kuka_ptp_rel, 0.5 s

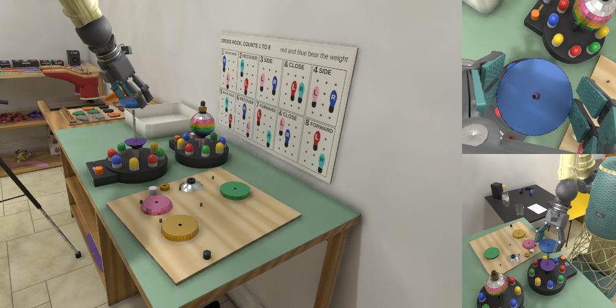R joints 159 2 29 120 -60 -21 67, 686 22 1066, 50 10 -86, 17 -99 -2, 86. Torso joints 568. Camera 214 -872 1305, 66 64 -39, 71 -70 5

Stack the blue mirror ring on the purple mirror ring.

PTP_REL {A1 -0.21, A2 -1.58, A3 -1.22, A4 0.93, A5 -1.59, A6 2.40, A7 2.23}
GRIP(76.1)
SET_torso({t1 -1.2})
